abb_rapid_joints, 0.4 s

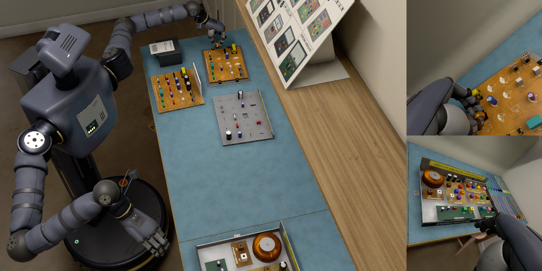R joints 68 57 -46 113 -119 92 -136, 544 -277 224, 0 0 -100, 100 0 0, 96, tips 15 -12 123, 21 106 124, 4 106 125, -13 107 122, -28 104 102. L joints 112 129 -100 88 78 -60 -3, 206 761 97, 0 -1 -100, -79 -62 1, 5, tips 16 -36 124, 24 -57 125, 7 -56 125, -10 -43 55, -22 -42 51. Torso joints 635. Base. Camera 1069 -729 1486, -35 53 -77, 87 50 -6
T_ROB_R: MoveAbsJ [68.1,57.3,-46.3,113.5,-119.3,91.9,-136.1], vmax, fine, tool0;
T_ROB_R: g_MoveTo 96.0;
T_ROB_R: Set_thumb [15.0,-12.0,123.1];
T_ROB_R: Set_index [21.1,105.6,124.2];
T_ROB_R: Set_middle [4.0,106.3,125.3];
T_ROB_R: Set_ring [-12.5,106.7,121.6];
T_ROB_R: Set_little [-28.1,104.4,102.2];
T_ROB_L: MoveAbsJ [112.0,128.8,-99.8,87.8,78.0,-60.4,-2.8], vmax, fine, tool0;
T_ROB_L: g_MoveTo 5.1;
T_ROB_L: Set_thumb [15.7,-36.3,123.7];
T_ROB_L: Set_index [23.6,-56.7,125.3];
T_ROB_L: Set_middle [7.4,-56.2,125.2];
T_ROB_L: Set_ring [-10.2,-43.4,55.5];
T_ROB_L: Set_little [-22.1,-42.2,51.0];
Set_torso [634.8];
Set_base [0.0,0.0,0.0];

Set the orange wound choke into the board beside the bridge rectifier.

T_ROB_R: MoveAbsJ [68.0,57.3,-46.3,113.5,-119.3,91.9,-136.1], vmax, fine, tool0;
T_ROB_L: MoveAbsJ [115.2,128.7,-106.9,81.1,79.5,-54.3,-9.0], vmax, fine, tool0;
T_ROB_L: g_MoveTo 0.0;
T_ROB_L: Set_thumb [17.3,-54.2,117.1];
T_ROB_L: Set_index [21.8,-48.1,122.1];
T_ROB_L: Set_middle [5.7,-46.9,120.8];
T_ROB_L: Set_ring [-10.3,-43.7,55.3];
T_ROB_L: Set_little [-21.5,-41.8,51.3];
